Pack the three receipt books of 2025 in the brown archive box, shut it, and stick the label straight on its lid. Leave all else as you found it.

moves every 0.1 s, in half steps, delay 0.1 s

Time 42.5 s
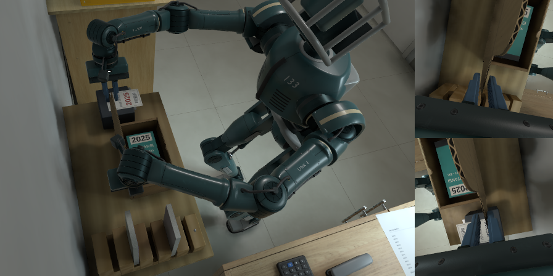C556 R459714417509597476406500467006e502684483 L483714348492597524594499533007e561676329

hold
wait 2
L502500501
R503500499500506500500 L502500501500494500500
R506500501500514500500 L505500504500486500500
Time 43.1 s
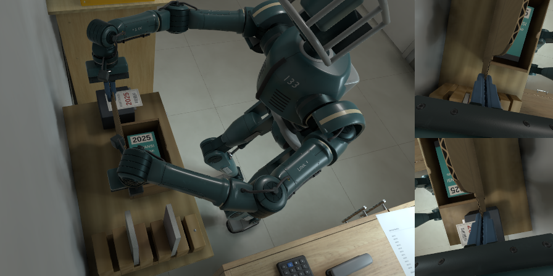C556 R459714417508597476405500468002e502685484 L483714348492597524594500533002e561676328

R509500500500526500500 L507500505500474500500
R513500501500534500500 L510500507500466500500
R513500499500538500500 L509500508500462500500
R513500499500538500500 L509500508500460500500
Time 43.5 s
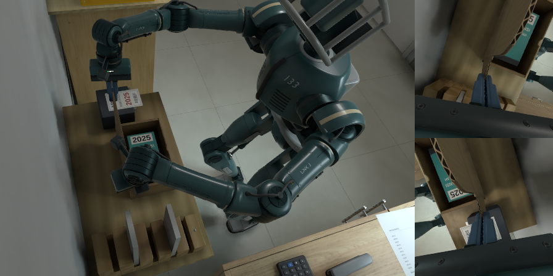C556 R461714417503597474401500486002e502687488 L485714349487597522586500551002e565676324

R514500497500540500500 L509500510500460500500
R514500497500540500500 L509500510500460500500
R515500496500540500500 L508500512500460500500
R513500495500540500500 L508500512500460500500
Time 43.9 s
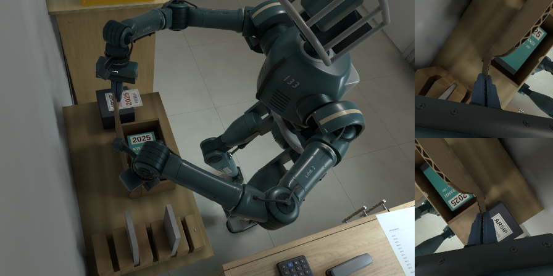C556 R464714417496597474401500514002e502688491 L487715350481597517569500573002e569676321

R513500495500540500500 L508500512502460501500
R513500495500540500500 L507500514502460501500e510490493
R512500492500540500500 L505500513500460500500
R512500492500542500500 L504500515500460500500
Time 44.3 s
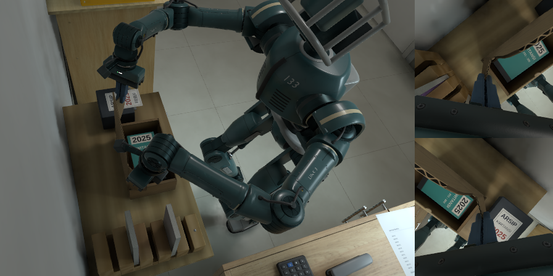C556 R467715416489597476409500541002e503689492 L489715353477597511545500589002e571675320

R510500491500540500500 L503500514501460498500
R510500491500540500500 L503500514503460499500
R511500490500540500500 L503500514500462500500
R509500489500540500500 L503500514500462500500
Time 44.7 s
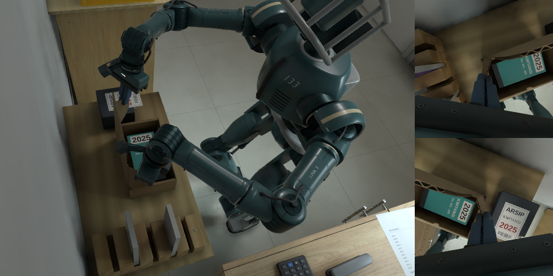C556 R469715415483597481425500566002e502689491 L489715355475597505518500598002e570674321

R509500489500540500500 L500500515500460500500
R509500489499540502500 L500500515500460500500
R509500489498538504500 L502500516501462503500
R511502490496538505500 L504502517499462506500
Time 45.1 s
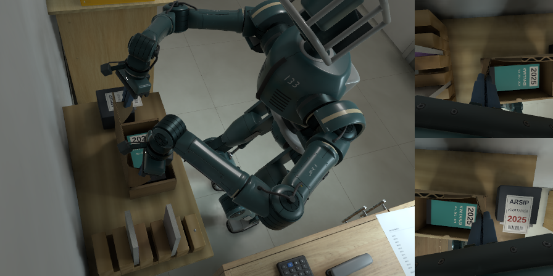C556 R471715413478596486446500584002e503688487 L490715358474596497489500599002e568672322

R515504491493536510500 L505504518500464511500
R518506495491534516500 L510506517497468516500
R524510500490522524500 L518512514494478524500
R528516506488512532500e504530530 L525516513491488531500e529500480
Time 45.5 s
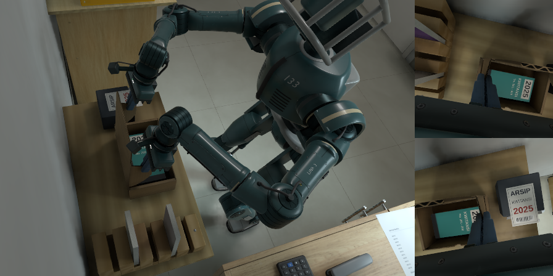C556 R474716411466594489469500595002e503691488 L491716361466593488465500594002e570673321

R529520508487504536500 L527520512488496536500e533508475
R527522508486500537500 L527524512487500536500
R527524508487500536500 L526526509487500536500
R527524508487500536500 L526528509487500534500
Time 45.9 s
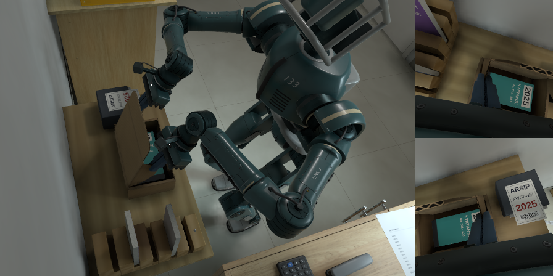C556 R479720413443580482472502596002e504697496 L497720363444580479462498593002e576676316

R525526507487498536500 L523528508487500534500
R522526505487498534500e507520525 L520530509488500532500
R518522504488498527500e504506517 L516524507489500526500
R514512502492498518510e500496511 L511516505493500516500
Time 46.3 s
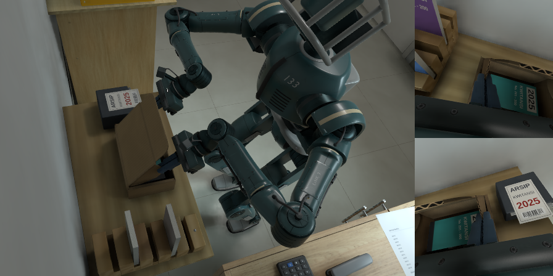C556 R484726415425561476472503596002e505701500 L501725365426561473463496593002e578682314

R522496505496498509500e495482507 L505508504497500507500
R530482511497498501529e493462501
R540470519495498491500e492448514
R541466527490498483500e497456531
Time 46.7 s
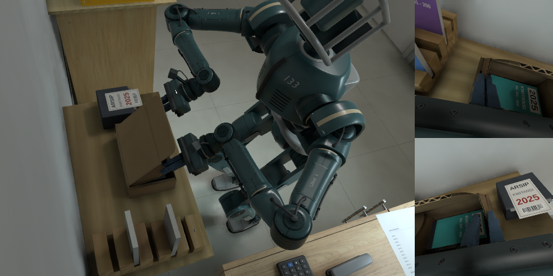C556 R489724416422556473470504595025e504695501 L503727366422556472463496593002e578684315

R527474527485496474500e507472549
R511484525482496470500 L498500499497500501500
R505488524481496468500
R506488522481494468500
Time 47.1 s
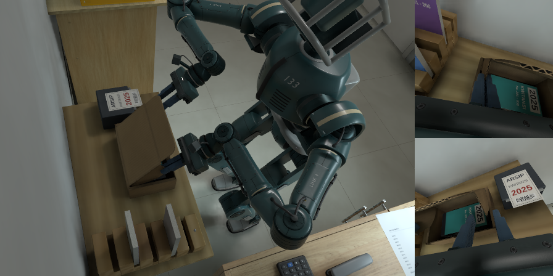C556 R494719422434566465470520593034e506691513 L503727366422556472464496593002e578684315

R506488522481494468500e527508564
R504488521481494468500e529510563
R504486521482494466500
R506486522481494468500
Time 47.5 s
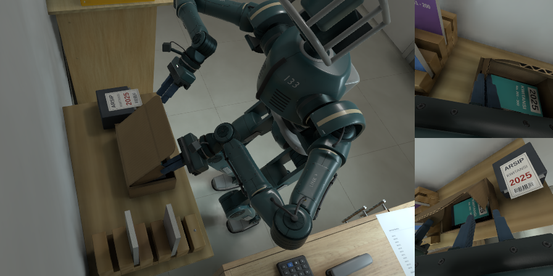C556 R496716426452574452474540588034e512692526 L503727366422556472464496593002e578684315

R506486522481496468500
R507486523481496468500
R506484522479494467500
R506484522479494467500
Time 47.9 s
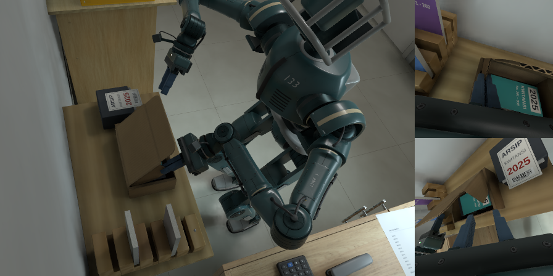C556 R497713431471575441482557580034e519692537 L503727366422556472464496593002e578684315

R504486517482496466500
R502490510482494466500
R501492503481494468500
R498494499479494467500
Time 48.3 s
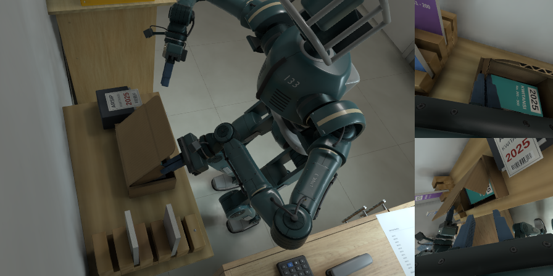C556 R498710434491570430494570571034e523692542 L503727366422556472464497593002e578684315

R497496492479496467500
R493498486481496468500
R492500483481494468500
R491500485481494468500
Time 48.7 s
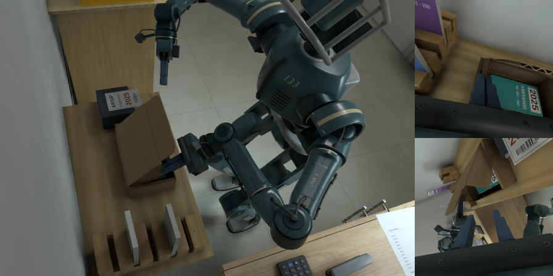C556 R497709432509560420509579560034e523696541 L503727366422556472464497593002e578684315

R491500485479496467500
R492498483481496468500
R492498483481494468500
R491498485481494468500
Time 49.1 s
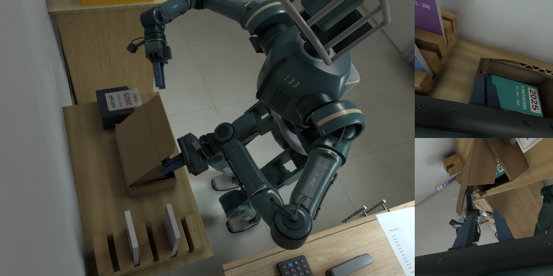C556 R495709429524544413527583549034e522702537 L503727366422556472464497593002e578684315

R490498487481496468500
R489498484479496467500
R489496484479494469500
R489496486481494468500
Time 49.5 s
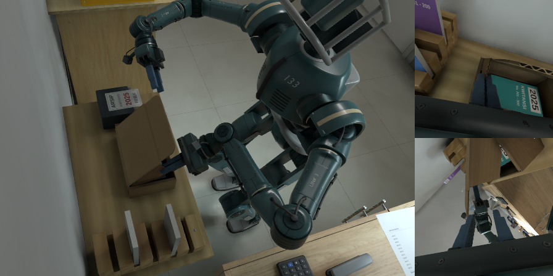C556 R493708426535524410544581539034e520709531 L503727366422556472464497593002e578684315

R489496486481496468500
R489496486481496468500
R489498486481496468500
R488496488482496470500
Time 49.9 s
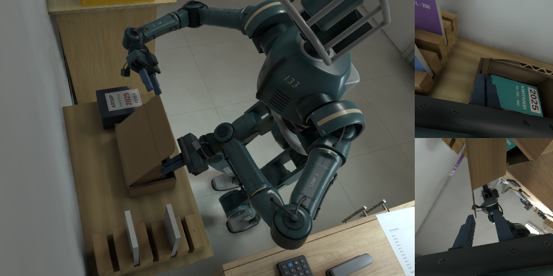C556 R490707423542502409561573530034e520715525 L503727366422556472464497593002e578684315

R491498492484496476500
R493498495489496484500
R495498496495498491500
R499498497
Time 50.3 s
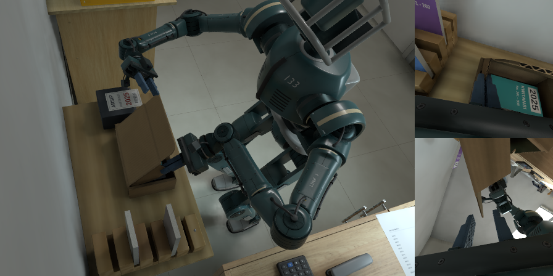C556 R488707421544487411571566525034e519719521 L503727366422556472464497593002e578684315

hold
hold
R504498491
R509496480
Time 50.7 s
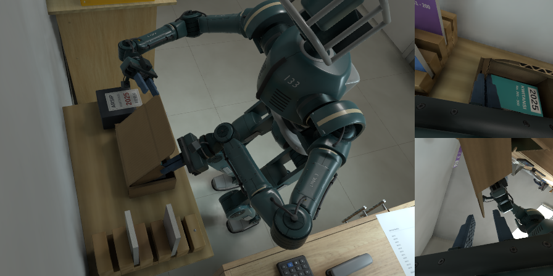C556 R488707421543487411571566525034e519719521 L503727366422556472464497593002e578684315

R517494466
R520492459 L500500500499500502510
R519494462500502500500
R514496473501502498465 L503500499
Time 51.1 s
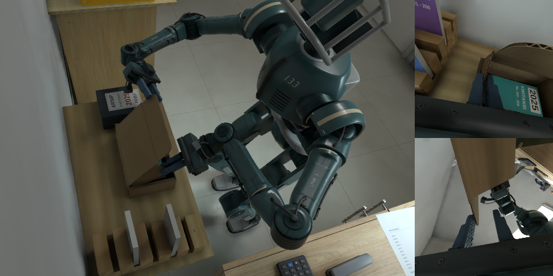C556 R492705413543487411571566525034e518720518 L502727365422556472464496593012e578684314

R508498486 L516490498
L532480497500502500540
L541468492498510495540
R502502501499500502500 L540462485497522492540
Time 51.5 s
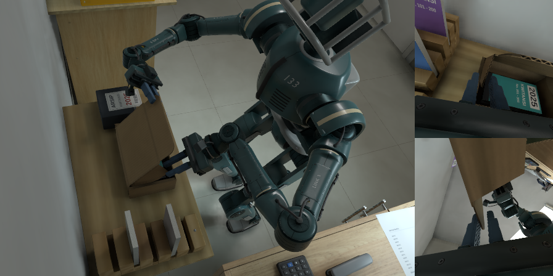C556 R493705411542487410572565525005e518720517 L508723365422557474466498594030e583682312

R502504501498500505500 L531462479496530489539
R504506502497498512500 L522468475495536487500
R508508501493498521500 L515472476494538484500
R510512502492498529500 L513472475495536487500
